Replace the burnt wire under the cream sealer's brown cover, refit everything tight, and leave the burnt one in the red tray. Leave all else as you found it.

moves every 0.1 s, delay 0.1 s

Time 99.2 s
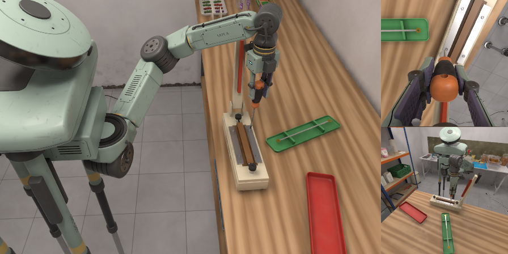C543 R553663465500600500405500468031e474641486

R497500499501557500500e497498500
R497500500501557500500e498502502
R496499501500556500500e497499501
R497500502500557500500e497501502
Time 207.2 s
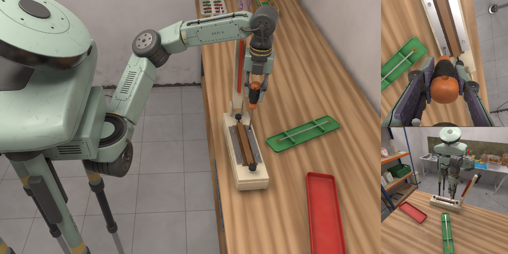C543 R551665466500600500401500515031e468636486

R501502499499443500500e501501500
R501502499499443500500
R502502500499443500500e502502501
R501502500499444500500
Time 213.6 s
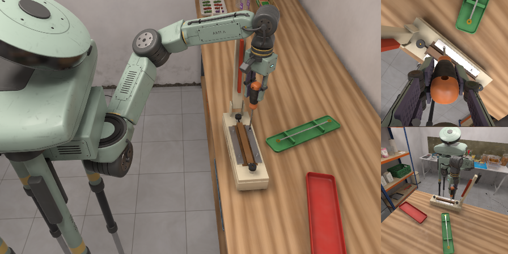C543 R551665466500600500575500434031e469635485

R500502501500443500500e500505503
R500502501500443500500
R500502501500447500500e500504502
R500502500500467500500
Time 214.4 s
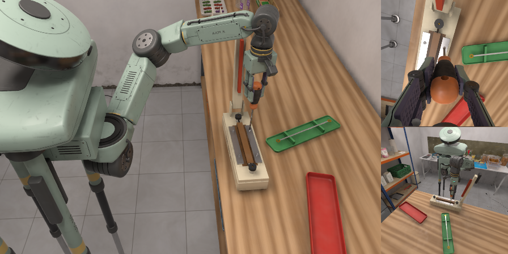C543 R551665466500600500595500532031e468635485

R502477499500504500500
R505476489500522500500
R510482480500540500500
R513489477501549500500e524505491
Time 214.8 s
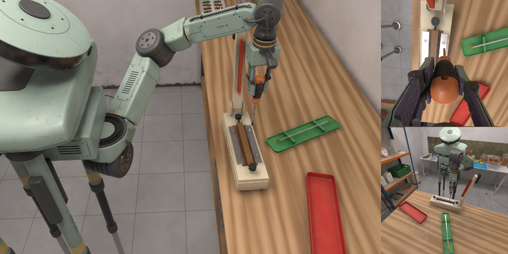C543 R554656462500600499600500500031e475634482

R513493476500552500500e521502490
R513495475500553500500e519499488
R514496474500554499500e518497487
R514498475500553499500e517498488
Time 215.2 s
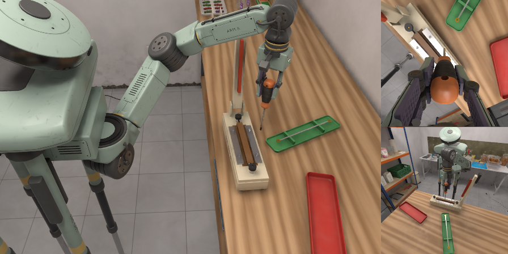C543 R559654452500600500577500436031e482634478

R513499475500552500500e517499488
R513500475500553500500e517499487
R514500475500554500500e517500486
R514500475500554499500e517500485
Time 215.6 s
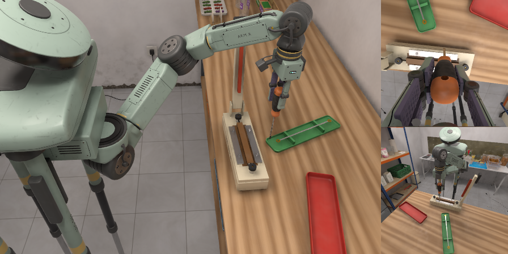C543 R565654440499600500496500400031e491634471

R513500475500552499500e516500485
R513502475500552500500e517502485
R514505475500554500500e518504485
R514510475500554500500e517508487
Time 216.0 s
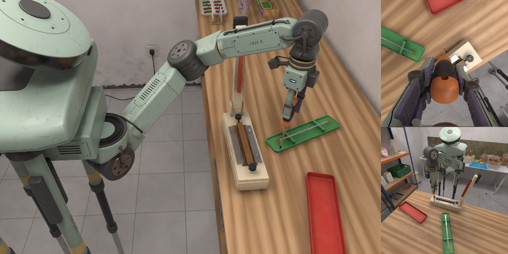C543 R570654430500600500433500426031e497634465

R513514476500553500500e518511488
R513520475503553500500e518514488
R513527478507548500500e516513489
R509533486515533499500
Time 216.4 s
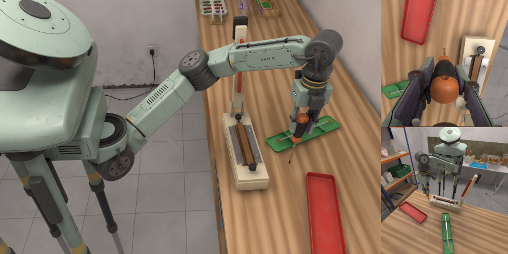C543 R576662419500600504400500496031e505639459

R504537494521517498500
R501533499518506497500
R500528501513502498504
R500524501507500499500e501504501
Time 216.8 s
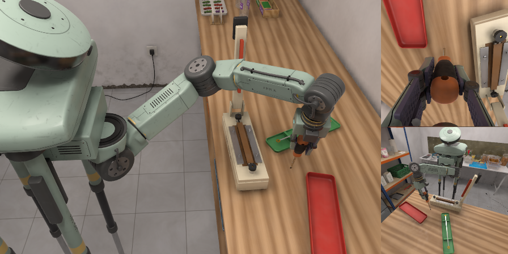C543 R578677417506595529402500521031e509642457

R500519499
R498512494499500500500
R497508489497500500500
R497508484496500501500
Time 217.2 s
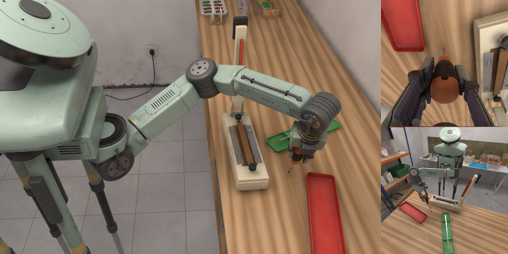C543 R578684415507594532402500520031e510644457

R496510481495500501500
R496515479494500501500
R496518478493499502500e505510499
R496522478492500502500
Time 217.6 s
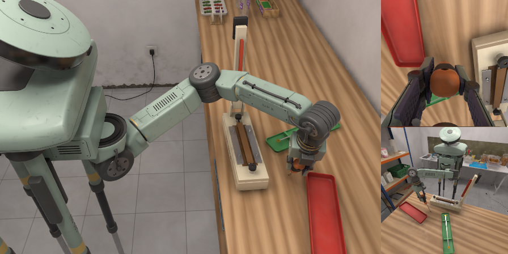C543 R576689407506596526402500520031e512648456

R496523479492500501500
R496524481493500501500e503513502
R497525483493500502500e500505502
R497528485493500502500e500506503
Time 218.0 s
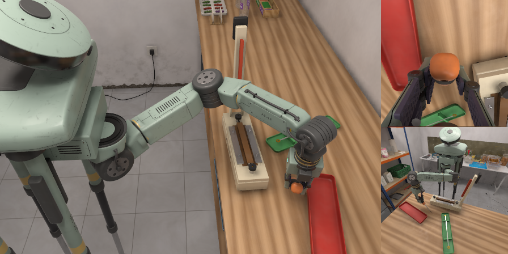C543 R574699398504599516402500520031e514653456

R497528487492500501500e501514506
R498528490492500501500e501520508
R499526493493500502500e501520507
R499524496494500502500e500518507
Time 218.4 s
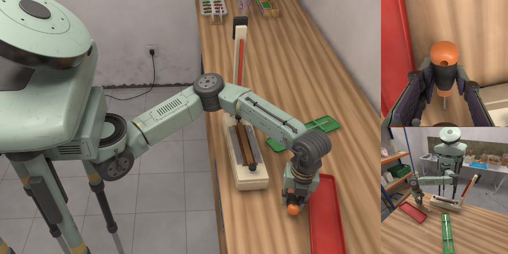C543 R573712393501600505402500520031e514658458

R499520498495500501500e499513506
R500512499e499508504
R500505499498500500515
hold
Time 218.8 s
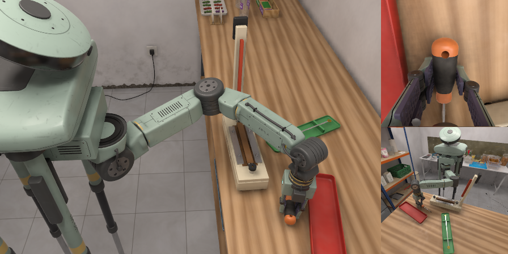C543 R573719392500600500402500520031e514664460

R500500500
hold
hold
hold
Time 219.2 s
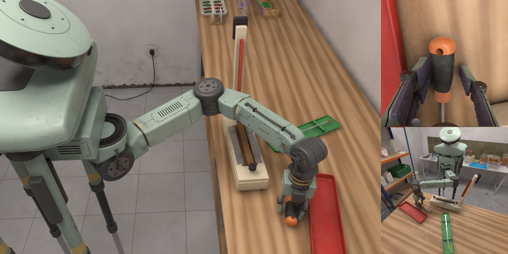C543 R573719392500600500402500520046e514664460

hold
hold
R500488500
R500475501500498500497
R497461506500488500500e494478501
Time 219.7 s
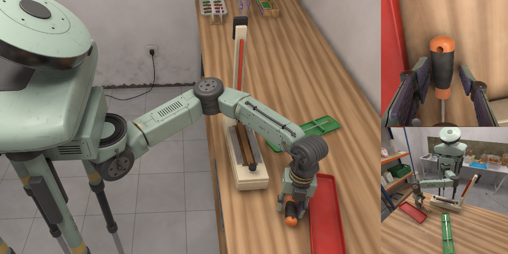C543 R573715392500600499402500520046e514664460

R493453512501476500500e489471504
R489453518501463500500e484470509
R487460522500454500500e481473512
R486468525500450501500e478475514
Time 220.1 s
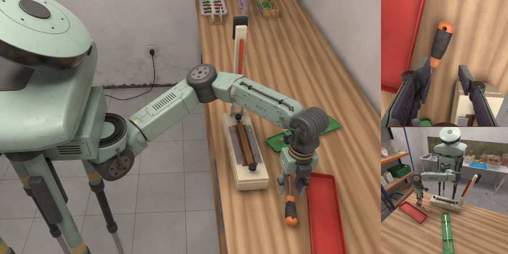C543 R569696398501600500403501477043e510653462

R486475525500449501500e476476514
R486484524500449500500e475479514
R486492524500449500500e477486515
R487497524500450501500e482499517
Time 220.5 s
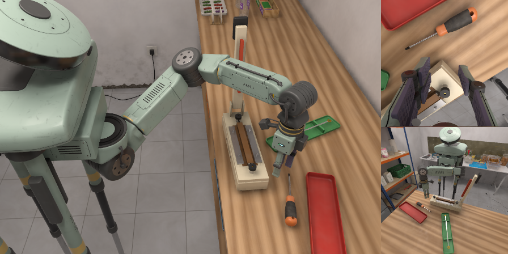C543 R563687408501600500446500416043e499642469

R486499524500449501500e480499517
R486501524500450501500e481503517
R486500524500449500500e480501516
R486500524500449500500e478497514
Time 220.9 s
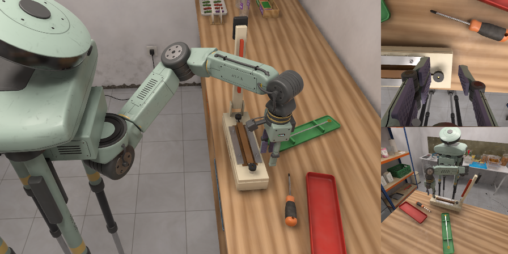C543 R557686419500600500520500402043e491642476

R486500524500450501500e479501514
R487500524500451501500
R487501524500451500500e480503513
R486500523500451500500e479502512
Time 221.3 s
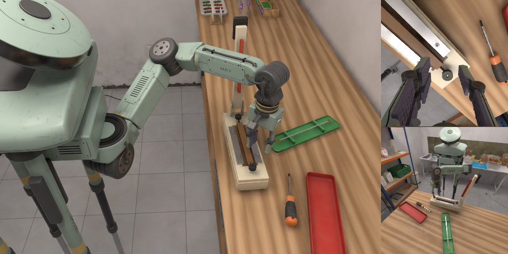C543 R550686431500600500587500451043e479642484

R487500521500454501500e478495508
R490500517500463501500e485502508
R494500511500476500500e493508507
R497501506500488500500
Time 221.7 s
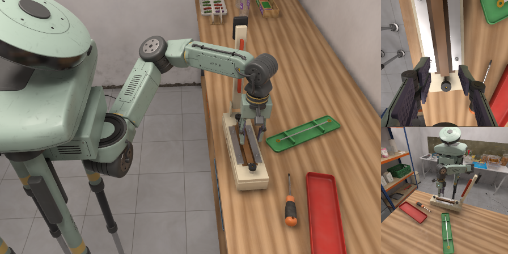C543 R546686438500600499600500501043e472642487

R499500502
hold
hold
R499507507500500500540
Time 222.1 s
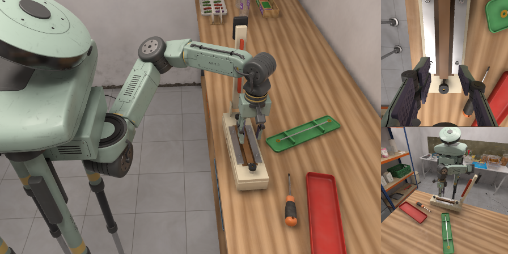C543 R546686439500600500600500508043e471643488

R498514516500500500540
R498520522500500501540
R498523523500501501537
R498522518
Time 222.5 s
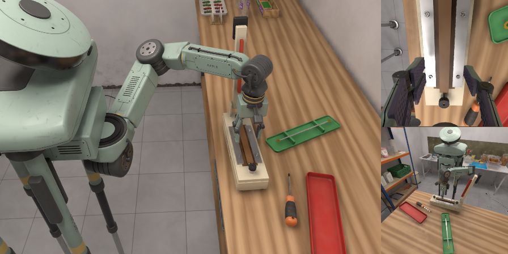C543 R545695448499600500600501507068e468649492

R499517509
R500516503
R500514501
R500508500
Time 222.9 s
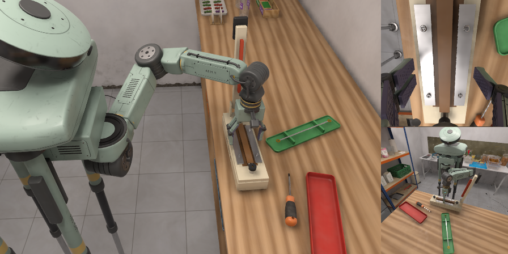C543 R545702450499600500600501507088e467653494

hold
hold
hold
R500505500e498498500
R500509501501499499500
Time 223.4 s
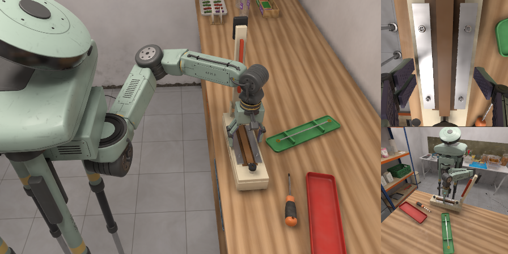C543 R545702450499600500600501507088e467653494

R500507501
R499502500500500500500
hold
hold
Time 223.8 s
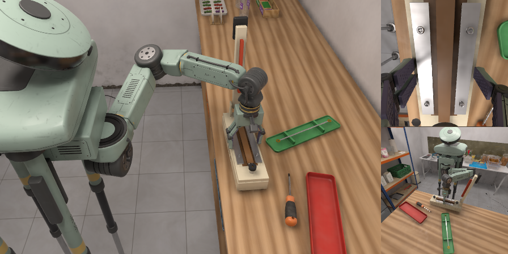C543 R544705450500600500600500507088e466653494

R500500500500500500490
hold
hold
hold
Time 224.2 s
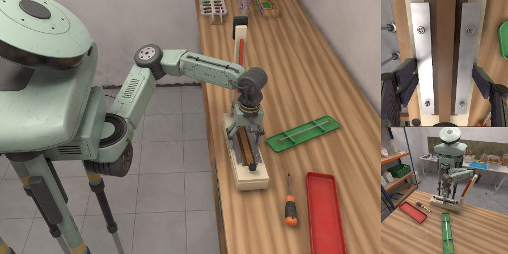C543 R544705450500600500600500507081e466653494

R500500500500500500504
hold
hold
hold
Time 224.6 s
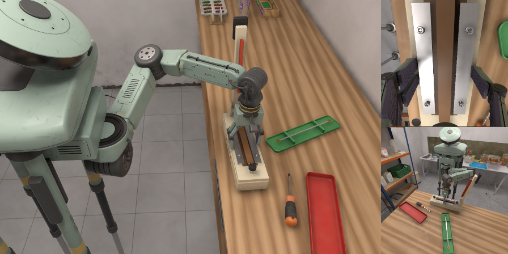C543 R544705450500600500600500507083e466653494

hold
R500495500
R500490500
R500492499
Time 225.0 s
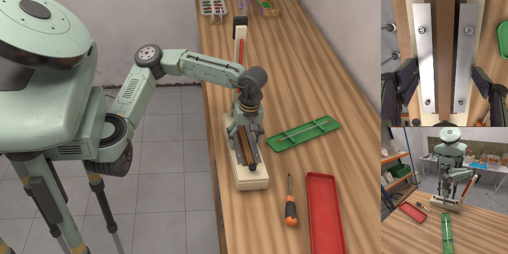C543 R544703450500600500600500508083e466652494

hold
hold
R500500501500500500460
R500500501500500500460
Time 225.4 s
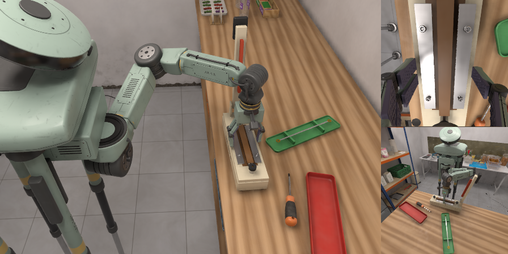C543 R544702450500600500600500507082e466652494

R500500500500500500460
R500501500500500500460
R500500500500500500460
R500500500500500500460
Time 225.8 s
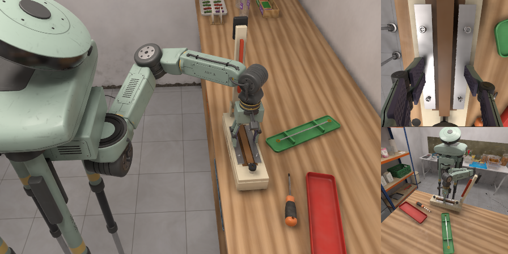C543 R544702450500600500600500507057e466652494

hold
hold
hold
hold
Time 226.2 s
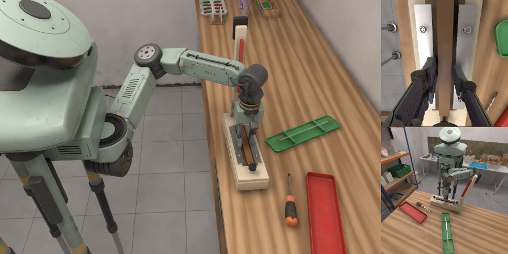C543 R544702450500600500600500507021e466652494

hold
R500503500
R500506500
hold
hold
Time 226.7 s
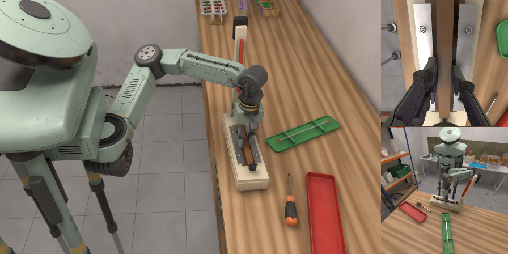C543 R545703450500600500600500507021e466653494

hold
R500502500500500500492
hold
hold
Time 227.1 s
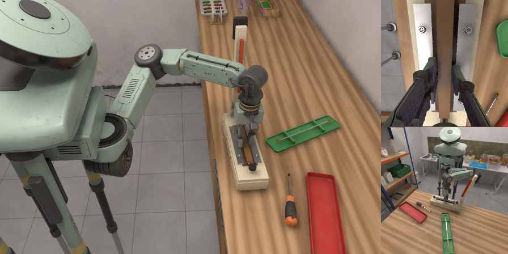C543 R545703450500600500600500507021e466653494

R500503500500500500490
hold
hold
hold
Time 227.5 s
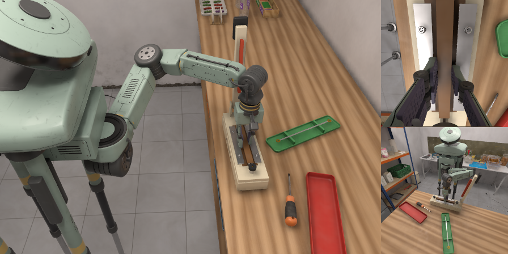C543 R544703450500600500600500507020e466653494

hold
hold
hold
hold
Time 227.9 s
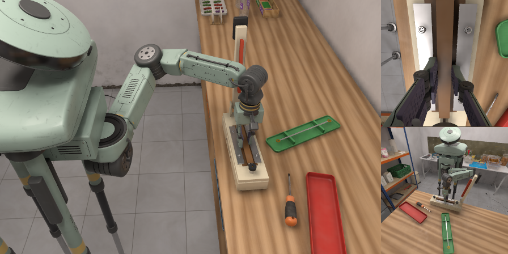C543 R544703450500600500600500507020e466653494

hold
hold
hold
hold
hold
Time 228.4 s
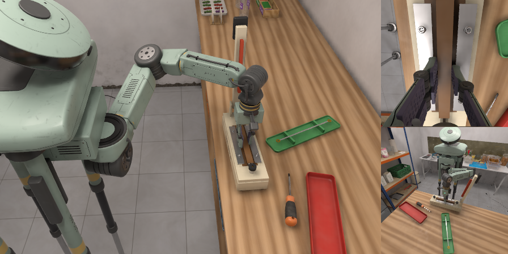C543 R544703450500600500600500507020e466653494

hold
hold
hold
hold
R500500500
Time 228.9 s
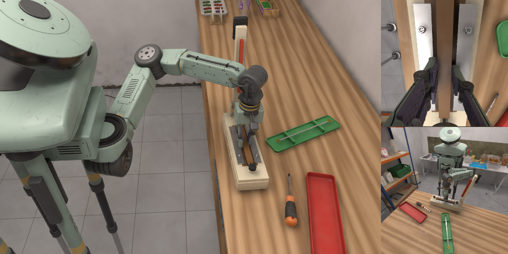C543 R544703450500600500600500507020e466653494

R500499500
R500497500
R500496500
R500496500
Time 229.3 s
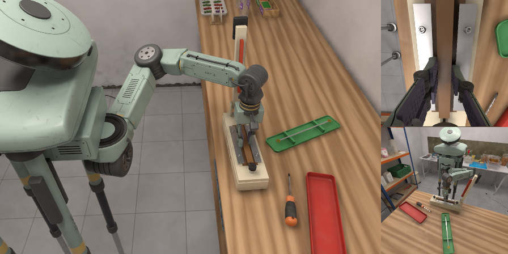C543 R545702450500600500600500507020e466653494

R500497500
R500498500
hold
hold
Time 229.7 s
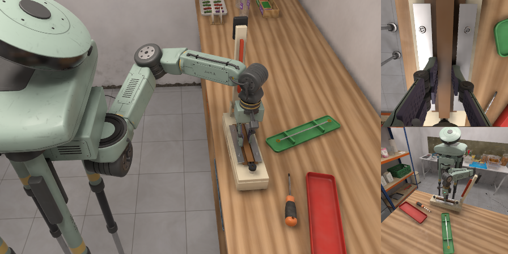C543 R544701450500600500600500507020e466652494

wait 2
R500492500
R500484500
R500479499
R500478497e502487495
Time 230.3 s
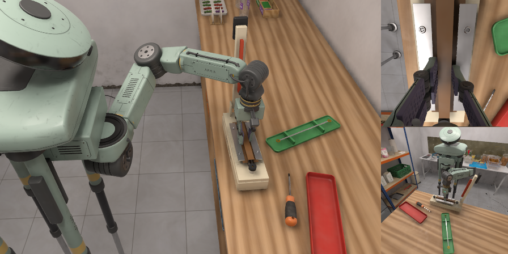C543 R545698450500600500600500507020e466651493

R500475492500501500500e503484493
R500472486500502500500
R500468481
R501465478500502500500
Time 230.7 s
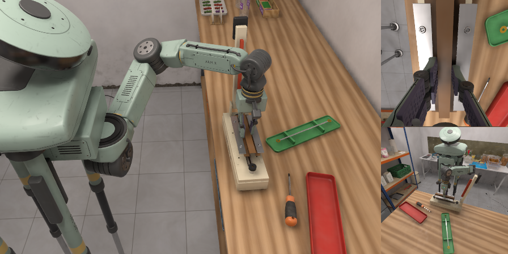C543 R544687447500600500600500506020e468645490

R501464476500503500500
R500466475e512479484
R500469471500503500500e512479482
R501473466500504500500e515482482
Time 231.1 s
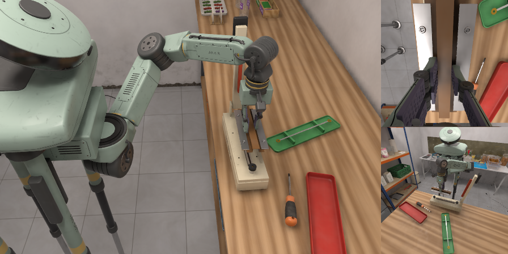C543 R545672437500600500600500503020e472637484

R501482462500504500500e519489483
R501488460500504500500e527500485
R500494458500504500500e528504485
R501499458499504500500e523498482
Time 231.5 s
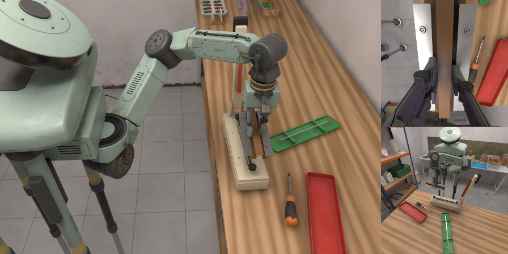C543 R545663420500600501600500497020e481632477

R501503456499504500500
R501507458500504500500
R501514462500504500500
R500521464499504500500e526515487
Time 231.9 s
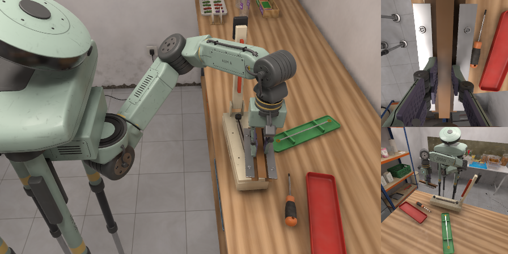C543 R545664402500600501600500491020e491631468

R500529469499503500500e526522492
R501534475500503500500
R500537478
R500537480499502499500
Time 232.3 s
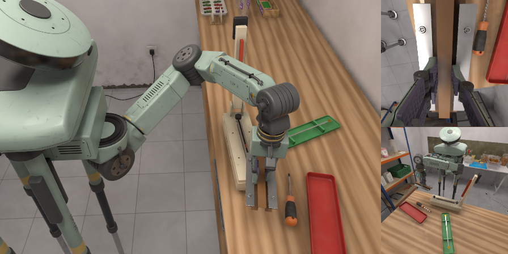C543 R545676388500600501599501486020e501637463

R500538481499502499500
R500538481499502500500e512513493
R500535485
R500530490500501500500
